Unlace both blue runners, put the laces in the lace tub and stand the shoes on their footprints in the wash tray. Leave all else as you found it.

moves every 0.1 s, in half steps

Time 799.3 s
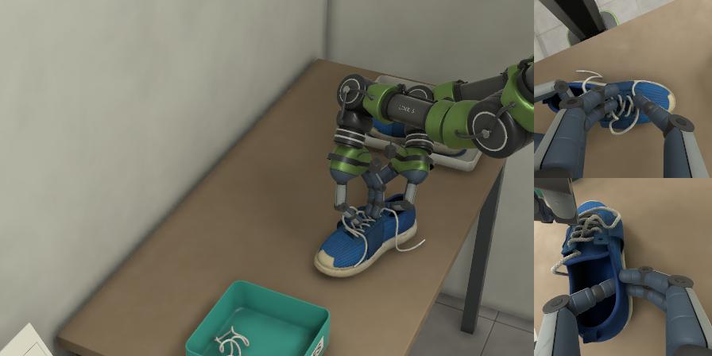C537 R557794615441574467452501588001t500489628i512504628m488509632e652708628 L548780593530592475420510441019t500522645i512486647m488486647e598702554

L512510488
L506508495
hold
hold
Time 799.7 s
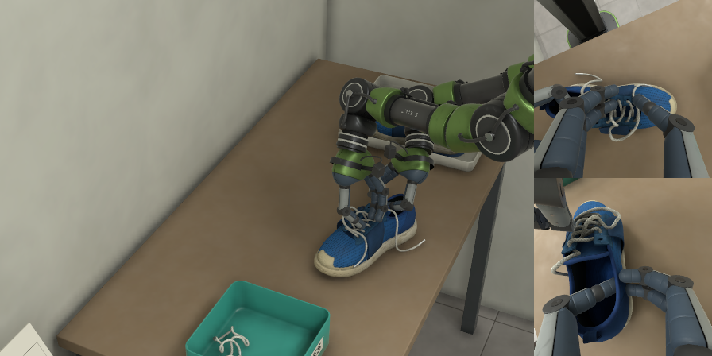C537 R557794615441574467452501588001t500489628i512504628m488509632e652708628 L549782592530592475420510441019t500522645i512486647m488486647e599703553

hold
L502504499
L504508500
L503510503
L502508504
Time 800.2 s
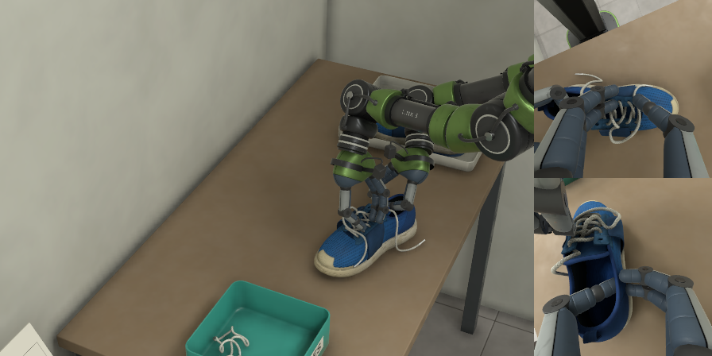C537 R557794615441574467452501588001t500489628i512504628m488509632e652708628 L549783592530592475420510441019t500522645i512486647m488486646e599703553

L497506503
L495506502
L491506504
L490506507
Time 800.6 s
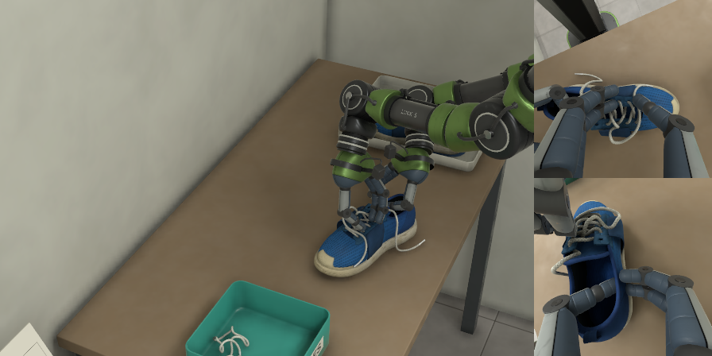C537 R557794615441574467452501588001t500489628i512504628m488509632e651708628 L549783592531592475420511441019t500522645i512486647m488485646e598702554

L488506508
L490506507
L495504502
hold
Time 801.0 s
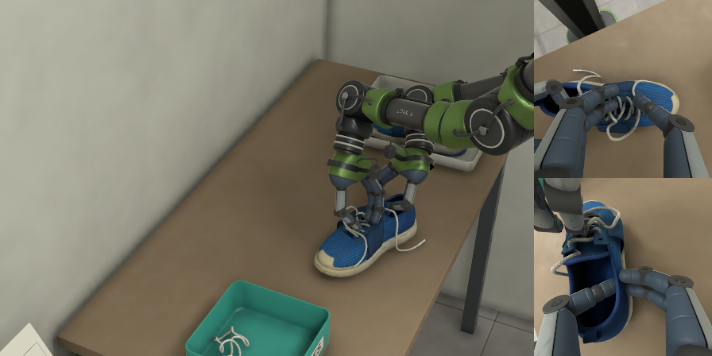C537 R557794615441574467452501588001t500489628i512504628m488509632e652708628 L547784593530592475420510441019t500522645i512486647m488486646e597701555

hold
L500500500
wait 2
L497494499
L494484501
